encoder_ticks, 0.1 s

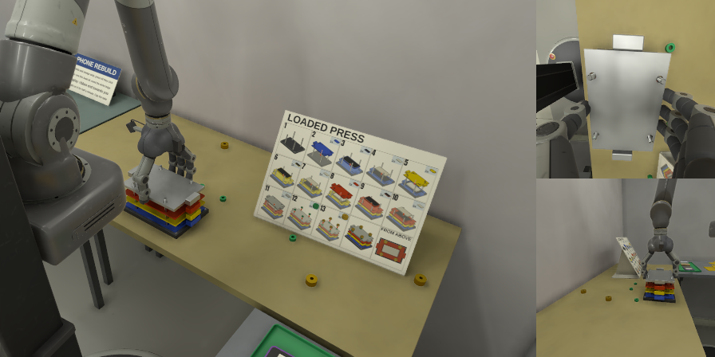R joints -9 31 -4 139 7 13 -2, 400 28 98, -1 0 -100, 99 -11 -1, 113, tips 0 -70 177, 30 66 178, 0 66 178, -30 66 178. Torso joints 856. Base. Camera -333 -577 794, 75 31 -58, 43 -90 7
1949,2398,2000,3624,2125,2200,2028,113,0,-70,177,30,66,178,0,66,178,-30,66,178,856,0,0,2048

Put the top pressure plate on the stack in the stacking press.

1951,2403,2003,3624,2127,2194,2029,98,0,-37,176,30,48,179,0,47,178,-30,48,178,856,0,0,2048
